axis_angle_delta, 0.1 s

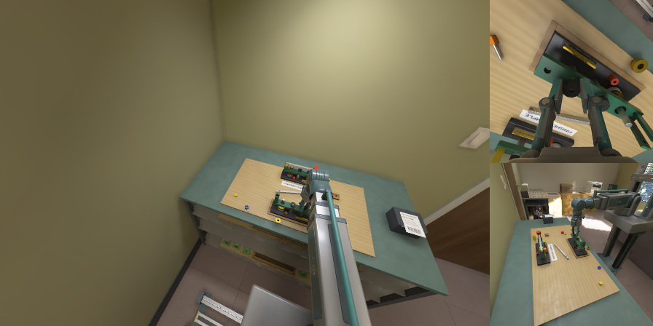R 569 85 101, 0 0 -100, -59 81 0, 25. Base. Camera 32 201 844, 68 27 -69, 37 -93 0

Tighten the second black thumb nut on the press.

position: 0.0 0.1 0.0; rotation: 0.00 0.00 -1.00 15.5; gripper: 0.0
base: 0.0 0.0 0.0
